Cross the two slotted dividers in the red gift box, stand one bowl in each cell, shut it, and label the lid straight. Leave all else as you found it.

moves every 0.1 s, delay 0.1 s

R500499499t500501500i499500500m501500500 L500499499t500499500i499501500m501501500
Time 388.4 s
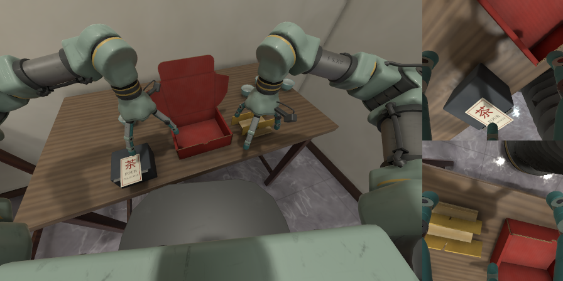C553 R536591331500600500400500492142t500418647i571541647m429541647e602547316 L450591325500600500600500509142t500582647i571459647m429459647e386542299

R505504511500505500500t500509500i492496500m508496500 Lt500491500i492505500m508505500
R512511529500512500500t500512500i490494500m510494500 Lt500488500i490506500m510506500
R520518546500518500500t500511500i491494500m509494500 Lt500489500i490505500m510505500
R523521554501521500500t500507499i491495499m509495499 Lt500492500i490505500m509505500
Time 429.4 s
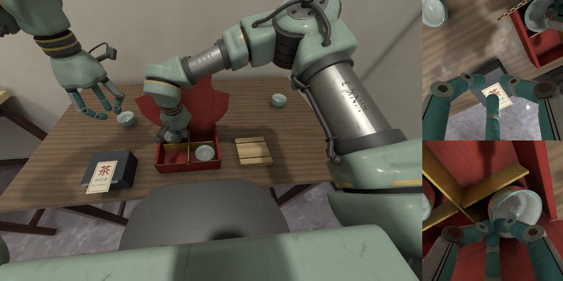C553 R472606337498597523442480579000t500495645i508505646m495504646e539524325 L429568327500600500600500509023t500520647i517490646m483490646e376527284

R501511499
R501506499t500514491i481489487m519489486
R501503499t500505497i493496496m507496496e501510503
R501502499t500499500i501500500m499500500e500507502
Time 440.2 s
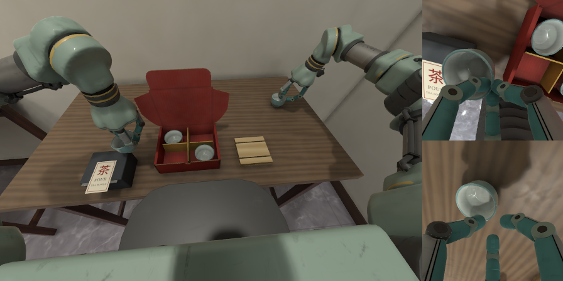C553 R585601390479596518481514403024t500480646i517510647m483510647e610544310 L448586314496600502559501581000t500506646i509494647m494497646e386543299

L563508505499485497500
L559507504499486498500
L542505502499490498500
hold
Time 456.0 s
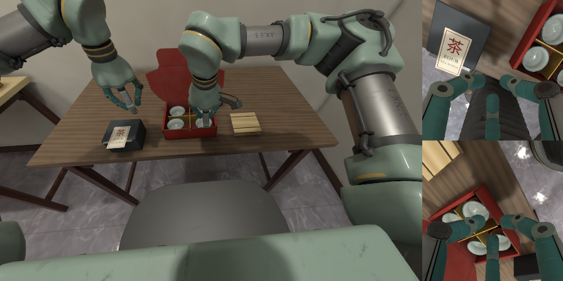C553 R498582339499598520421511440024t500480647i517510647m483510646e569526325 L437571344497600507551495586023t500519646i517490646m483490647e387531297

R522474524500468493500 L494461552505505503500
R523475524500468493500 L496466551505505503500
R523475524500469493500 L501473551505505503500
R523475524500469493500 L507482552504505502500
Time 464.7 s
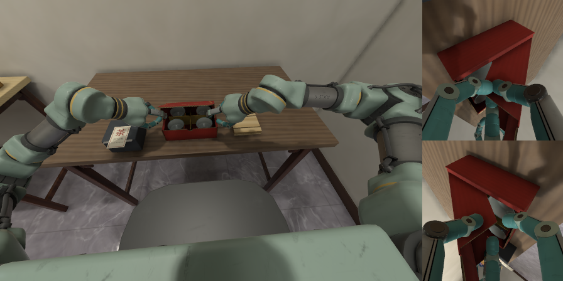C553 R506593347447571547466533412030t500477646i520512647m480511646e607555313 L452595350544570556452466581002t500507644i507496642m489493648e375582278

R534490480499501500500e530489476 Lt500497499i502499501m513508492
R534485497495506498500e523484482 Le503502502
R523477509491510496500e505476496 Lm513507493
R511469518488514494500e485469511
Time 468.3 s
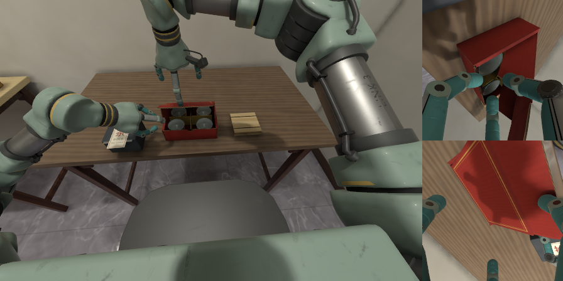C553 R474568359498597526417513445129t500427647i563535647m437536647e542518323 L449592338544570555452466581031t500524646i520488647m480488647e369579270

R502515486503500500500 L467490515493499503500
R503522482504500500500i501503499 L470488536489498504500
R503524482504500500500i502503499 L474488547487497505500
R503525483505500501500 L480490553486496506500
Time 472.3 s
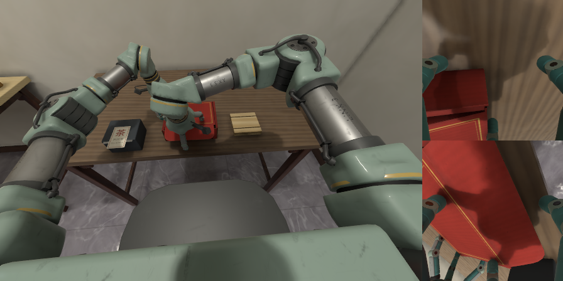C553 R476603341496590543417522448130t500427647i563537647m437536647e546538328 L451613385518597515444498583124t500570647i561465647m439465647e411564313

hold
Lm501499500
R500498499499500500500
R500496501494501499500
R499493504489502499500
R499491507484502499500
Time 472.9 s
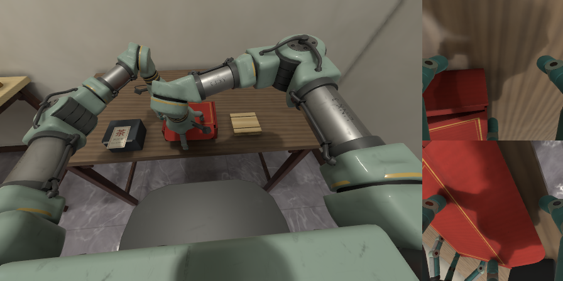C553 R476602341497592540417520448130t500427647i563537647m437537647e546538328 L451613385518597515445498583124t500570647i561465647m439465647e411564313

R499491508483502499500
R499493508487501499500 Lm501499499
R499496508
R500497507502500500500
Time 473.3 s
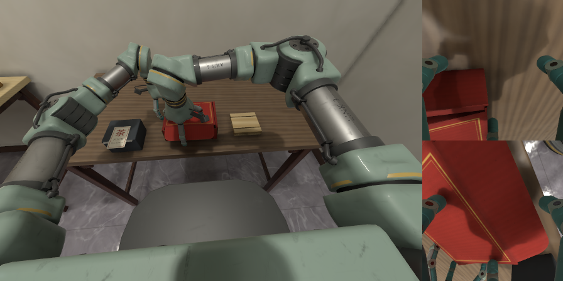C553 R475600344499597523416512447130t500427647i563537647m437537647e545538328 L451613385518597515445498583124t500570647i561465647m440465647e411564313

R500495507508500501500
R501491508509500501500i500499500
R501488510508500501500
R501488513i495497501
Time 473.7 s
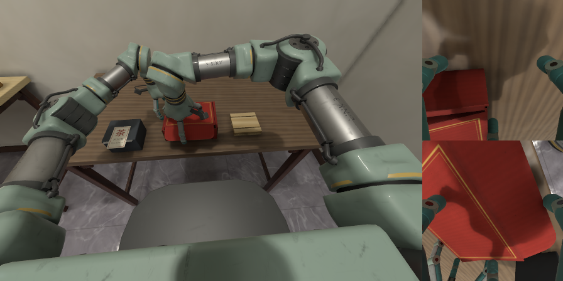C553 R475599347499596529416515447134t500427647i568539645m437537647e545536328 L451613385518597515445498583124t500570647i561465647m439466646e411564313

R500490514504501500500i493495502
R500492517i491494503 Lm501497501
R500494518i488493504
R500496521500500500500i486492504 Lm502495500
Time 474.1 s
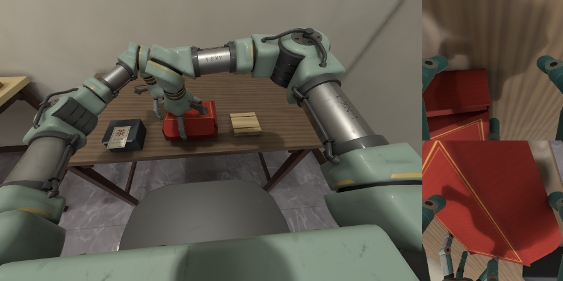C553 R474596351499595532416517448136t500427647i571540644m437537647e545535328 L451613386518597515444497583124t500570647i561465647m438467647e411564313

R500499522498500500500i485492504 Lm503495500
R500502524495500500500i484491505 Lm504494500
R500503523494500500500i486492504
R500502516495500501500i488493503 Lm504494500
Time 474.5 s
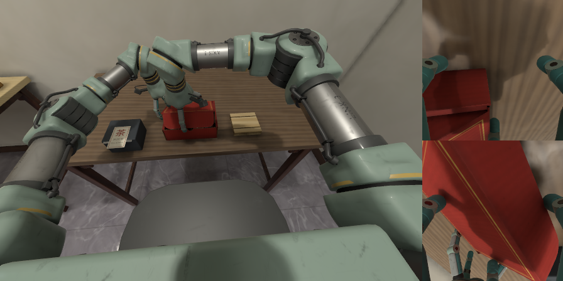C553 R474596359499596528416515448130t500427647i563537646m437537647e543536328 L451613386518597515444498583124t500570647i561465647m438467647e411564313

Lm504494500
hold
R502498500501500500500i494497501 Lm504494500
Ri496498501
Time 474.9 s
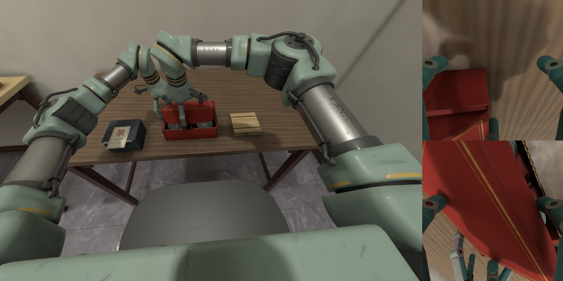C553 R474597361499597525416512447127t500427647i559534648m437537647e543537328 L451613385518597515444498583124t500570647i561465647m439465647e411564313

Lm503494499
R501499500i497499501
R501500500500500500500i498499501
R501503501495499500500
R501507502491498500500i498499500
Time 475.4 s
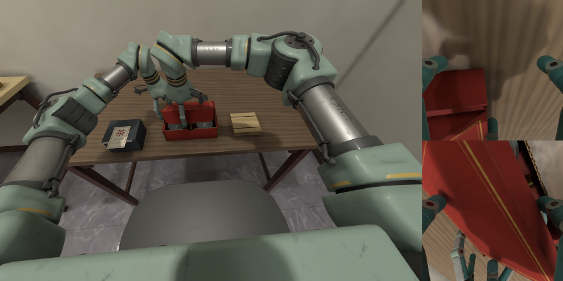C553 R474597362499597525416513447128t500427647i561535648m437537647e542537328 L451613385518597515444498583124t500570647i561465647m440464646e411564313

R501509502490499500500i498499500 Lm501496500
R502509500492499499500i498499500
R502509497493500499500t500502500i497499500m501500500
R502510495494500500500m503500500
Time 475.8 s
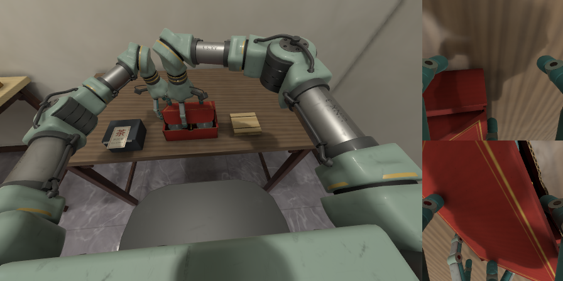C553 R474599362500599516417508445133t500425646i563537647m434537646e540539328 L451613386518597515444497583124t500570647i561465647m440464647e411564313

Rt500503501 Lm501497500
R502504497498500500500t500501501i498499501m502501501
R502500498502500500500
R502499498504500501500t500501501i498498502
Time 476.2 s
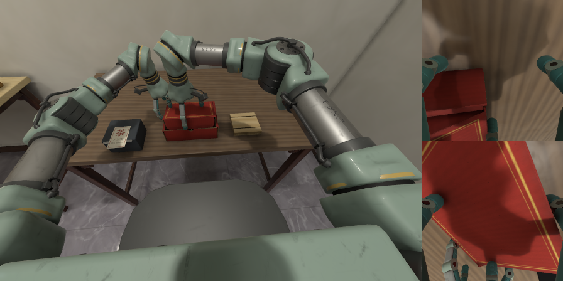C553 R474600362500599513417507445135t500425646i566538646m434537646e540539328 L451613386518597515444498583124t500570647i561465647m440464647e411564313

R502498499504500501500m503502501 Lm500497500
Lm500498500
Ri495496502m499500500
Rt500499500i494496503 Lm501498499
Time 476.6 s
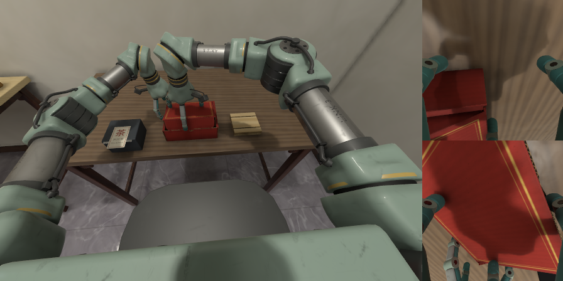C553 R474600361499599517417508445136t500425647i567540646m436538647e542539328 L451613385518597515444498583125t500570647i561465647m439464647e411564313

Ri494495503
R501499499t500495500i497497503m495502500
R501500496t500494500i499498503m494503500 Lm500498500
R501500492i500498502m496502500 L501498498
R502501491501500500500 L499495501
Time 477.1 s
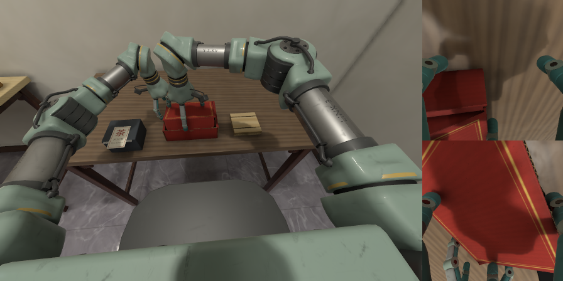C553 R474600361499599517417508445142t500419647i568539648m429541647e542539328 L451613385518597515444498583124t500570647i561465647m440465646e411564313

R502501491i500500501 L495490504
R502503494498500500500i502502499 L491479505
R501506494495500500500i502502498 L486469503t500496500i496502500m503503500
R501509495492500500500 L483459499t500488500i490506500m510508500
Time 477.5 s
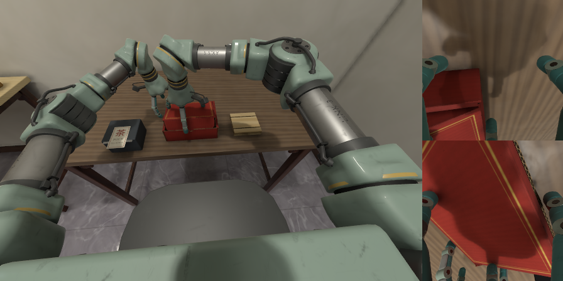C553 R474601359499599516417508445142t500417646i569539648m428540646e542539328 L448607387518597515445497583123t500569647i560465647m441463646e411560313

R501511495490500499500 L481456494499500501500i490506500m510508500
R502514496490500499500t500504501i501501499m503502501 L479453488497500504500t500492500i490506500m510507500
R501510498492500500500m504501501 L478453482494500507500t500496500i490506500m511507500
R501507498494500500500t500503501m504501501 L477451477493500509500t500496500i490506500m511506500
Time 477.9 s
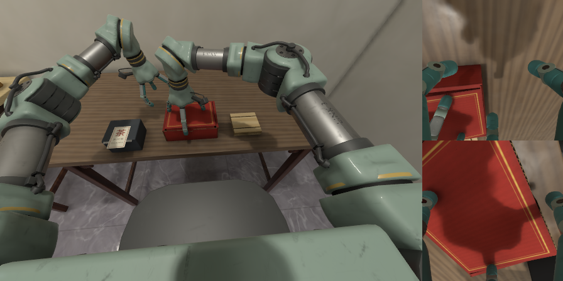C553 R475604358500600506417503444142t500417646i570540647m427541646e540542328 L441592384514598512445498583095t500557647i547473647m453473646e408549312

R501505498495500500500t500503501m505501501 L477452475492500510500t500495500i490506500m511506500
L476452474492500510500t500492500i490506500m510506500
R501501497t500504501 L478455475492500510500t500491500i490506500m510506500
R501489497t500504502m505500502 L485468482494500507500t500491500i490506500m510506500
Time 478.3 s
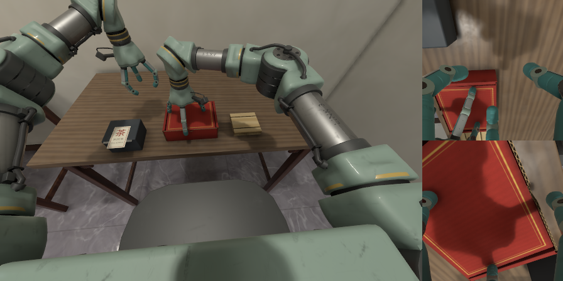C553 R475604358500600503417502444142t500417646i570541646m428541646e540542328 L432576376503600503445499584070t500549647i535480647m466480647e406534310

R501475497t500505502m506500502 L493483491t500488500i489506500m510506500
R501463499 Lt500488500i489506500m510506500
R502461501499499500500t500504500i496498500m503497500 Lt500488500i489506500m510506500
R503470502500491500500t500510499i489494500m508493499 Lt500487500i495503500m504503500
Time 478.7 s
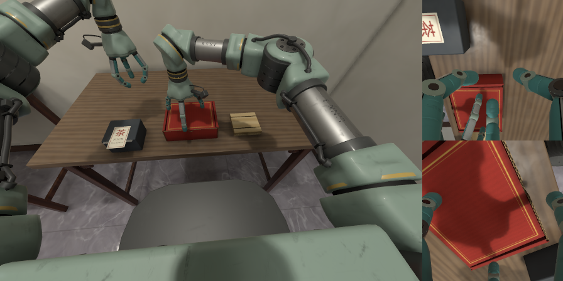C553 R475595358500600502417501444141t500423648i569540647m434540647e539536327 L430572373500600500445500584041t500535647i523487647m478487647e406530309

R504480503500483500500t500509499i489494500m508493499 Lt500487500i495503500m505503500
R504487505500475500500t500508499i490494500m508494499 L502499498t500497498i495503498m505503498
R504491507499472499500t500506500i490494500m509494500 Lt500488494i480511490m520511490
R504492507499471499500t500505500i490494500m510494500 Lt500496499i496502498m504502498
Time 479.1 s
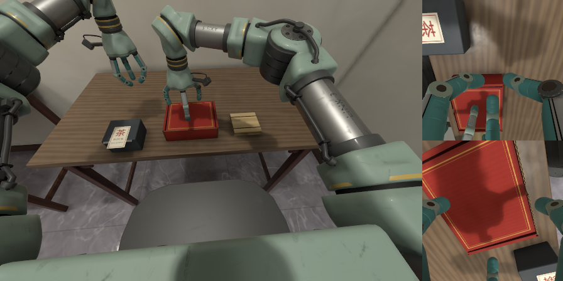C553 R476589360500600502434501425113t500434647i555532647m444532647e539531326 L430572373500600500445500584019t500523645i513492644m487493644e406530309

R505493507500471499500t500506500i490494500m511494500 Lt500486496i488507493m512507493
R505493507500471500500t500507500i490494500m510494500 Lt500504503i509495505m491495505
R505493507500470500500t500508500i490494500m510494500 Lt500501501i501500502m499499502
R505494507499470500500t500508500i490494500m510494500 Lt500505503i509494505m490494505
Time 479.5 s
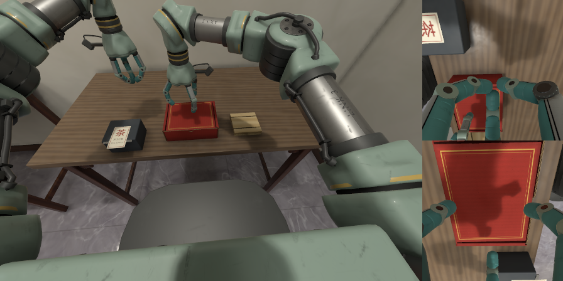C553 R477587363500600501463501407088t500443647i543525647m457524647e538529326 L430572373500600500445500584014t500519645i512493644m489494644e406530309

R505493507500470500500t500508500i490494500m511494500
R505493507500471500500t500509500i490494500m511494500 Li505497502m495497502
R505493507500472500500t500509500i489494500m511494500
R504495504500480500500t500512500i489494500m511494500
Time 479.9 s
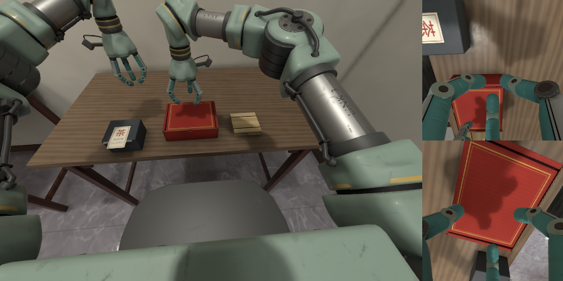C553 R478585366500600500498500400062t500454647i531518647m470517647e536527325 L430572373500600500445500584023t500520646i516490647m483490646e406530309

Rt500512500i489494500m510494500
R502499499t500512500i495497500m505497500
Rt500513500i496497500m504498500
Rt500507500i498499500
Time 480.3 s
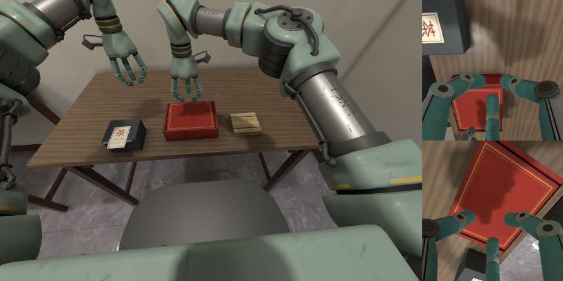C553 R478585366500600500507500400038t500469647i522513647m478512647e536527325 L430572373500600500445500584023t500520646i517490647m483490646e406530309

Rt500508497i487492495m513493495
Rt500504500i499500500m501500500
R501499498t500508497i492496496m508495496
Rt500515495i486492492m514492492
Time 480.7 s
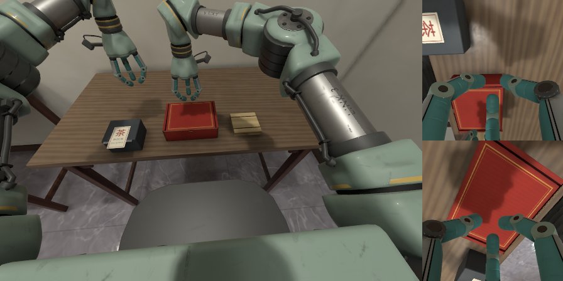C553 R479585367500600500507500400023t500477646i516509645m485509645e536527325 L430572373500600500445500584023t500520646i517490647m483490646e406530309

Rt500500501i504502502m495502502
hold
hold
Rt500497501
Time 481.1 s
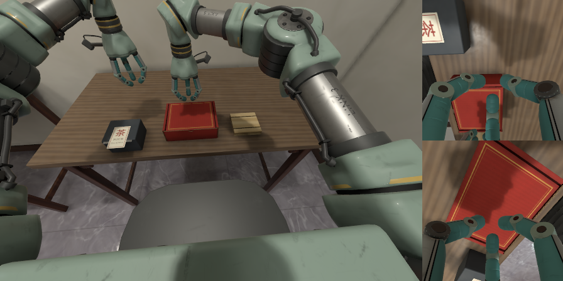C553 R478585366500600500507500400026t500478646i518510646m482510646e536527325 L430572373500600500445500584023t500520646i517490647m483490646e406530309

R502499498
Ri501501500 B500496503
B501486511
R502498498500500500500 B502471523
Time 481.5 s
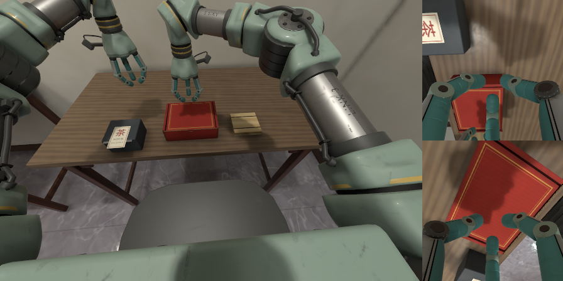C553 R479585366500600500507500400030t500477647i520511647m480511647e538527325 L430573373500600500445500584023t500520646i517490647m483490646e407530309

B504456535
B505444544
B506437549
B506436550
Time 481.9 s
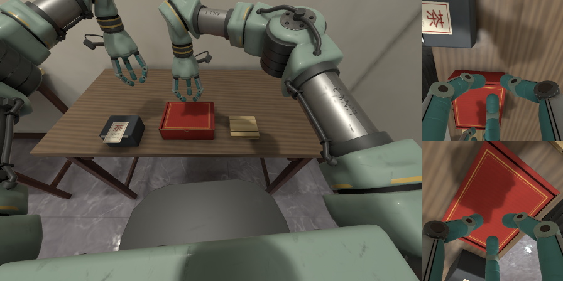C553 R479585367500600500507500400030t500477647i520512647m480511647e537527325 L431572374499600500445500584023t500520646i517490647m483490646e407530309

B506440547
B505448542
B504460533
B502474521
